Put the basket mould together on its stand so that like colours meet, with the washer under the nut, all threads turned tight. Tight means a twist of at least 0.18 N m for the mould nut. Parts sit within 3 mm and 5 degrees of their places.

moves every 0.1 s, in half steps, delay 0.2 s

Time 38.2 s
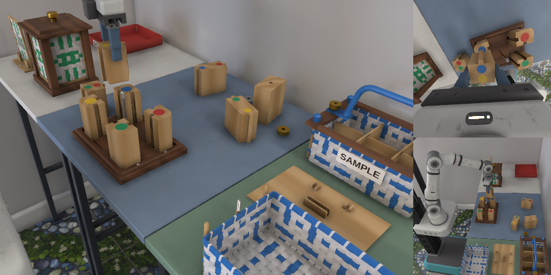C534 R447581445500600500557500418052e410485369

hold
hold
R500500500
R498502499
R500514500
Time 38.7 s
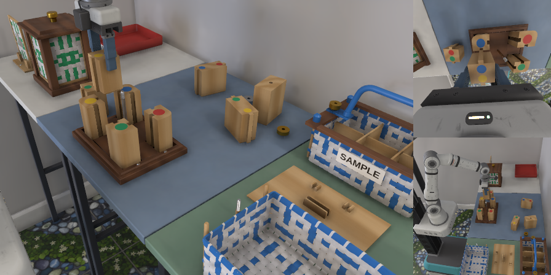C534 R444584442499600499566500425052e409484367

R502528501
R502530501
R500520500
R498508499
hold
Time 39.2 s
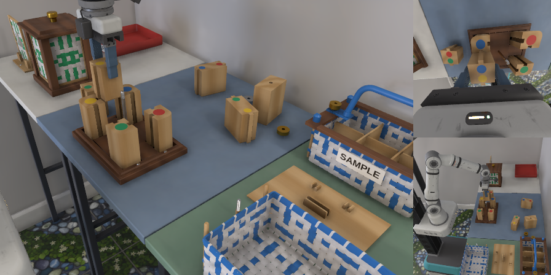C534 R444589442499600499566500424052e410485369

hold
hold
R500530500
R500562500
R500574500
R500562500
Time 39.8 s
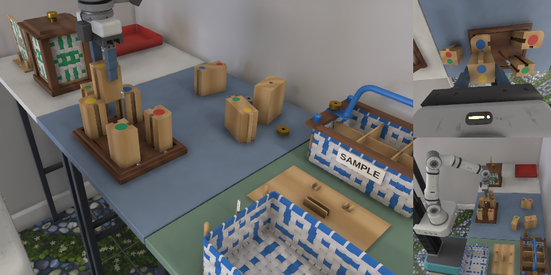C534 R444594442499600499566500425052e412486372

R500548500
R500536500
R500524500
R499516497
R500508500
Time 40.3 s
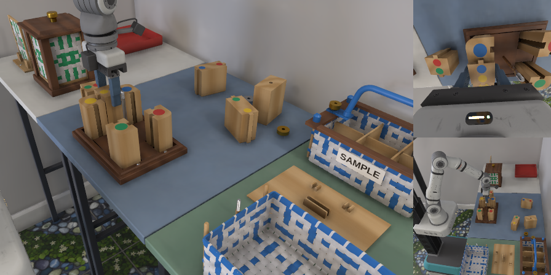C534 R444607442499600499566500424052e415489379

R500502500
hold
hold
R500500500500500500510
hold
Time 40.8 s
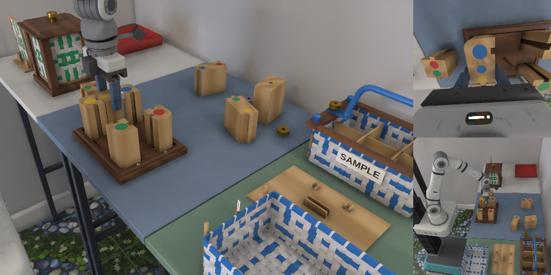C534 R444609442500600500566500424052e415489379

hold
hold
R500478500
R500440500
R492410507505502496508
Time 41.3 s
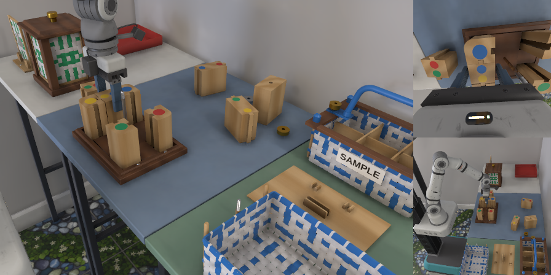C534 R444608442500600499566500424062e415489379

R479404518509504489500
R459432537516506479500
R439476555521510471500
R431516562525512468500
R434540561525512468500
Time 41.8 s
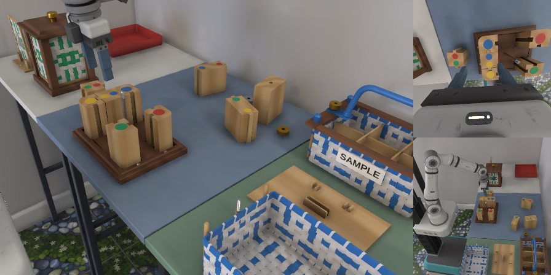C534 R437590449513599509562499422070e406484368

R449550554522508473500
R464556544515506481500
R481546530509504489500
R492524514
R498506503503502499500
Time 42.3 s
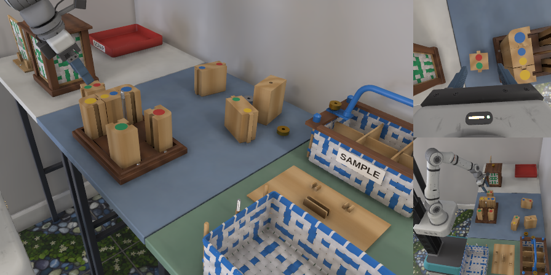C534 R425602461535591522556499417070e400487378

hold
hold
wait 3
R503498499
hold
hold
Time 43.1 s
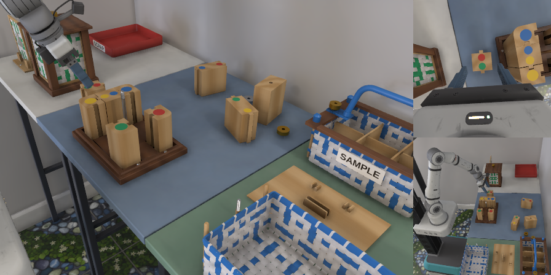C534 R425603462535591523556500417070e400487379

hold
R511530509
R522558514500500500473
R525564516
R516546512
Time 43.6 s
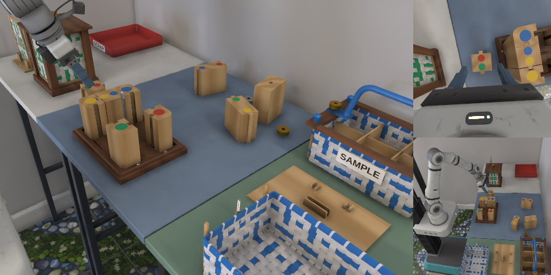C534 R427606462535591523555500417070e402489384

R509522505
hold
R502508501
hold
hold
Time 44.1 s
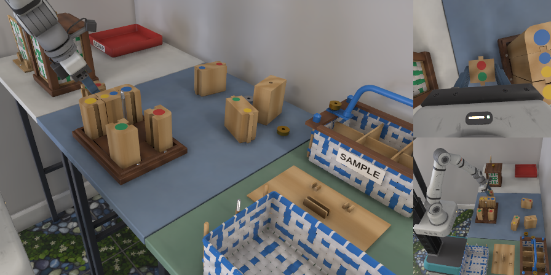C534 R429614465535591523556500417052e403492389

hold
R502470501
R502430501
R504394497
R507386488500498500500
R520392472
R535404453500496500500
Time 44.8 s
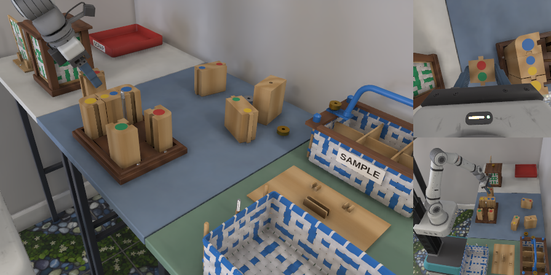C534 R430599464535591523556500417052e402487377

R550416436501496498500
R556428428501494498500
R560438421500494500500
R564446419498494499500
R568456416498494499500
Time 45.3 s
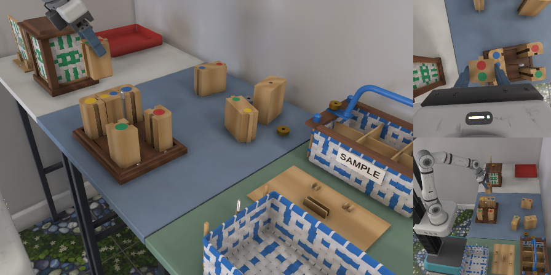C534 R441577450534590526559500419052e401481353

R568464415498494499500
R569480410500494500500
R568498412
R563528421498496499500
R553556434498496499500
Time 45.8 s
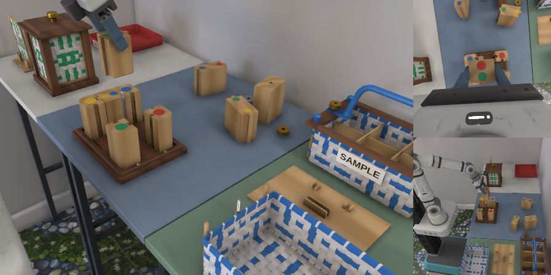C534 R458568428532591527564501423052e394481338

R535572458498496499500
R516568479
R503542495
R501516498
hold
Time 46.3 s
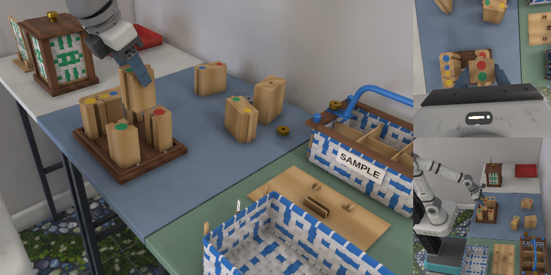C534 R468582417532591527566500425052e396481341

hold
R499500502
hold
R500508500
R500522500
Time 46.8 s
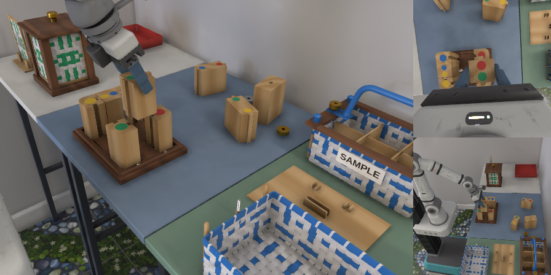C534 R468583417532591527566500425052e396481342

R499530502
R499526502
R500514500
hold
hold
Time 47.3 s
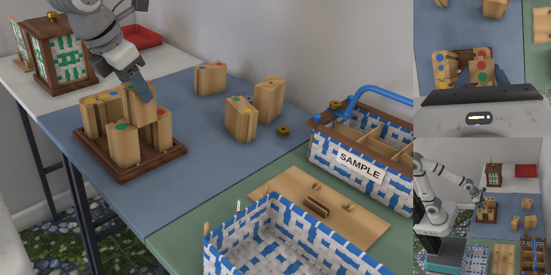C534 R468589417532591527566500425052e399481345

hold
R500530500
R500562500
R500574500
R500564500
R498548499
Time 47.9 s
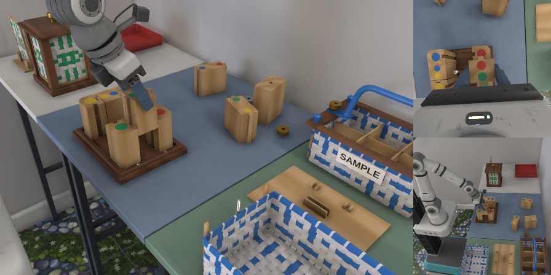C534 R468597417532591527566500425052e404481350

R498536499
R498524499
R498516499
R500510500
hold
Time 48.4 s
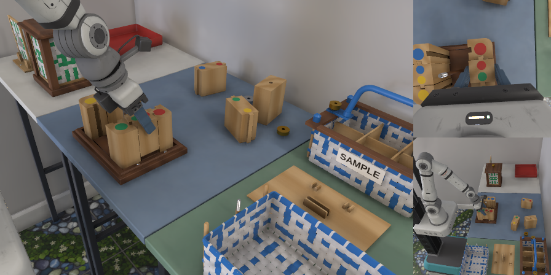C534 R467607417532591527566500425052e410482357

hold
hold
hold
R500500500500500500510
hold
hold
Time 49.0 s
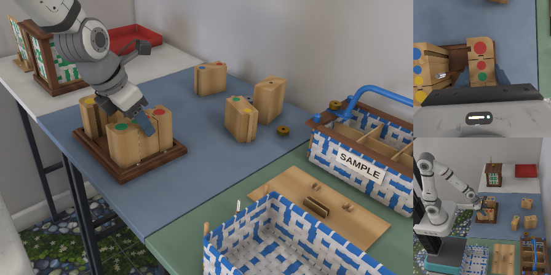C534 R467608417532591528566500425055e410482357

hold
R502478501
R503440504
R506412517
R513408542501502498500
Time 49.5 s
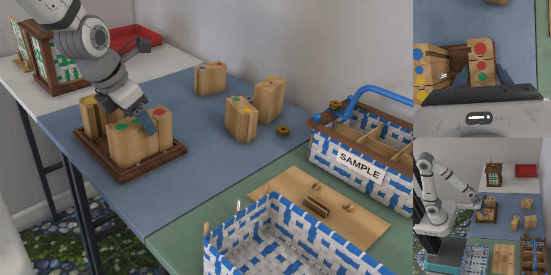C534 R468603417532591528566500424062e407482354

R523426570501506498500
R532450591501508498500
R535474602502508497500
R536492607502508497500
R536502607504508497500
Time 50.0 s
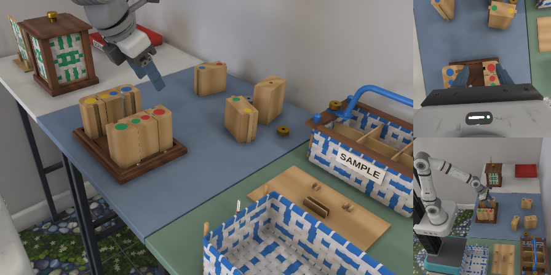C534 R474587435535590527562499421062e408482357

R537510606504510497500
R539516607505508496500
R537522606503508495500
R537526606502508497500
R536530603504508497500
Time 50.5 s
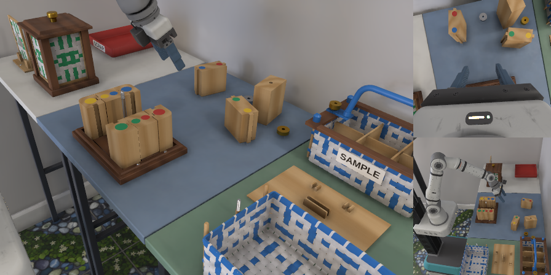C534 R483589462539588526556499417062e419490379

R537532601504508497500
R537536598503508495500
R536540591
R533544576
R524532550503502499500
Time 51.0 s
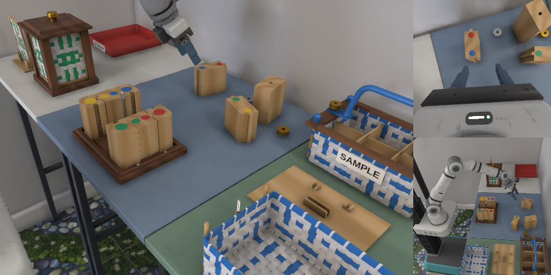C534 R492598488543587524550499413062e429505401

R512516523
hold
hold
hold
R510522506
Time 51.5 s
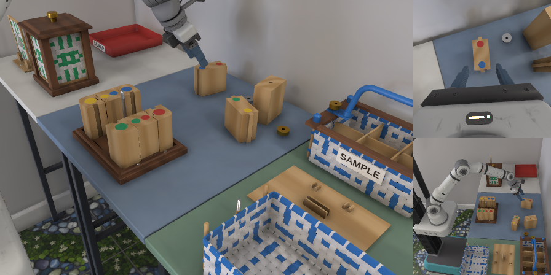C534 R496603495544587524549500413062e431511406

R521542512
R526552515
R523540513500500500472
R516528509
R512524507
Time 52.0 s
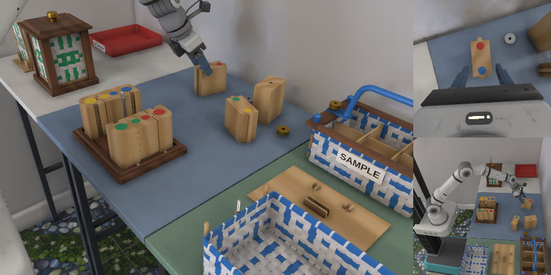C534 R500611497544587524549500413062e435517411

R507514504
hold
hold
hold
hold
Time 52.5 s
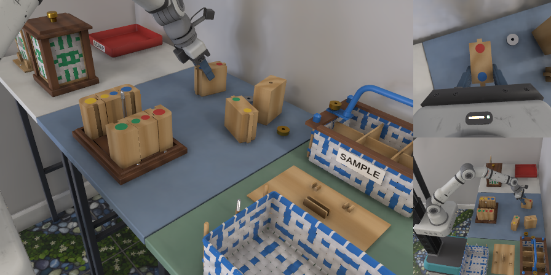C534 R502615498544587524549500413043e437519412

hold
hold
hold
R498498499
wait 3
R495464493500502500500
R489432482500508500500
R474416460500524500500
R463426440500542500500
R452436425500558500500
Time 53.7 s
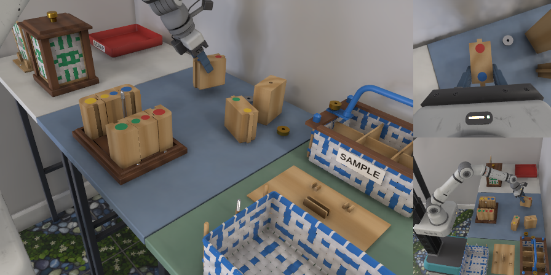C534 R499604494545587521542500409043e433513408

R448442416500566500500
R444452411498568499500
R442458410498568499500
R441460409498568499500
R439464408500568500500
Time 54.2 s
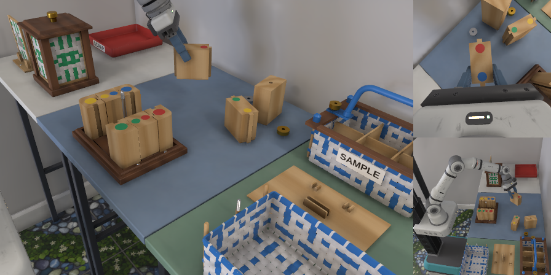C534 R486591473550587495489500401043e423501399

R436468405499568502500
R434472406499568502500
R434478408497562501500
R438484415498552499500
R451498429500534500500
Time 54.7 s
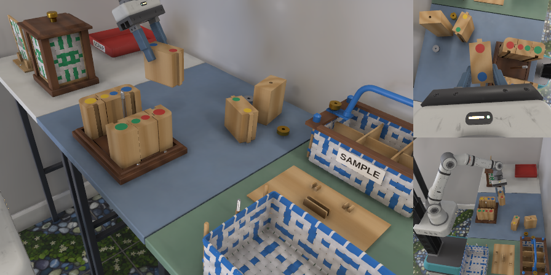C534 R470583450539587468437500423043e417494390

R463510447500518500500
R480514470499508502500
hold
hold
hold
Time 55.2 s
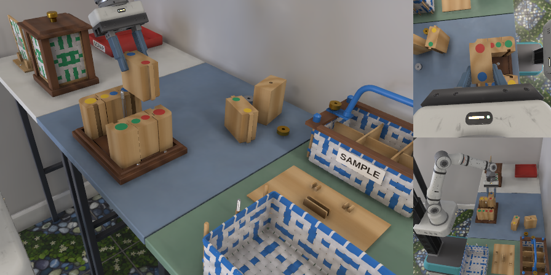C534 R462584439533587462424500434043e414490384

hold
hold
R499500502
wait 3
R501514498498500499500
R501530498
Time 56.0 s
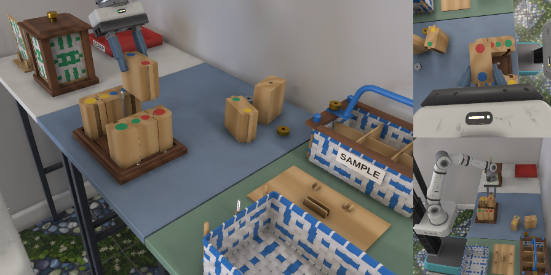C534 R462584439532587462424500434043e414491384

R500532500
R500520500
R500508500
hold
hold
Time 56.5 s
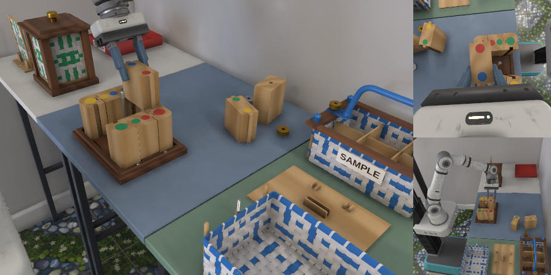C534 R462590439533586462424500434043e415492386

hold
R500530500
R500560500
R500574500
R500562500
R498548499
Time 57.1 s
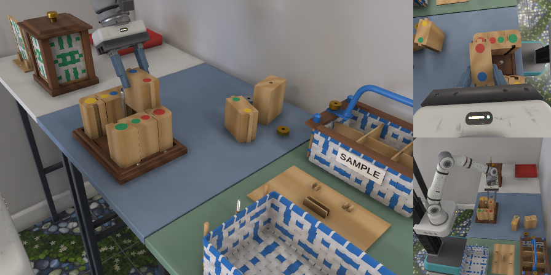C534 R463598439533586461424499434043e416495391

R500536500
R500524500
R500516500
hold
hold
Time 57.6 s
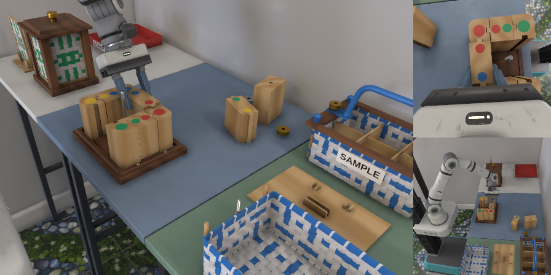C534 R463609439533586462424500434043e418498395

R500500500
hold
R500502500500500500510
hold
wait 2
R498492499
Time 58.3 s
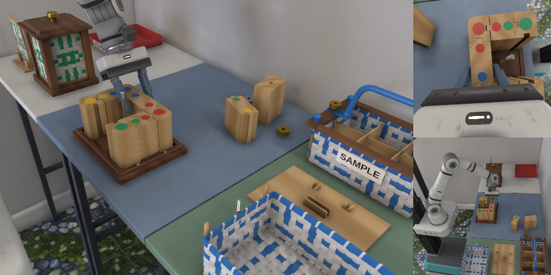C534 R463609439533586462424500434054e418498396

R500460500
R500426500
R502404501
R508404502500500500508
R542434512500504500500
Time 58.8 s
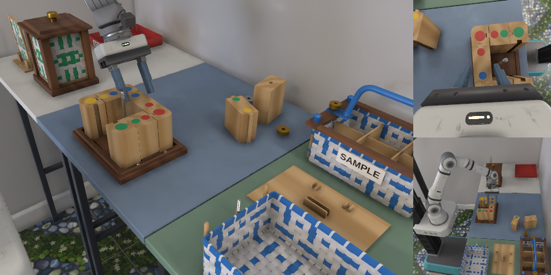C534 R463597439533586462425500434054e416494390

R577470518502508501500
R598502525503514504500
R600514526503516502500
R598520525503518502500
R598522525503518502500
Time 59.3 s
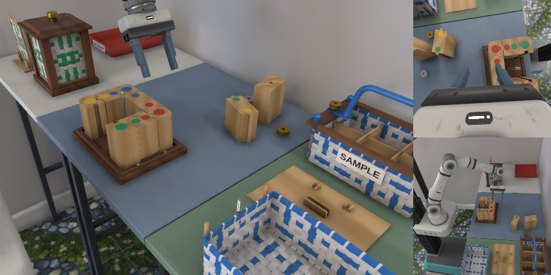C534 R480589444528588461419499441062e425498393

R599526523505516503500
R597528522506516501500
R596530521504516500500
R594534521504516500500
R580538513504512500500
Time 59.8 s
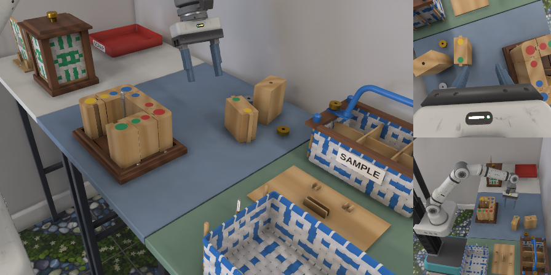C534 R505596450520590461411499454062e442513402

R562538505
R534524501500502500500
hold
hold
hold
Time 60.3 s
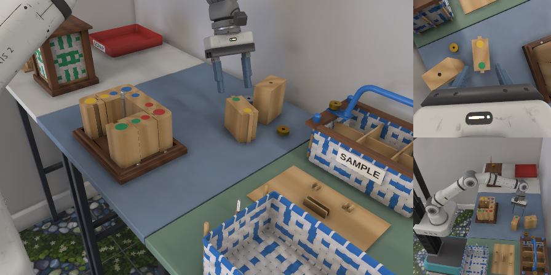C534 R519603452516590461408499460062e452525406

hold
hold
R505530487
R512558475500500500473
R513564473
R509546480
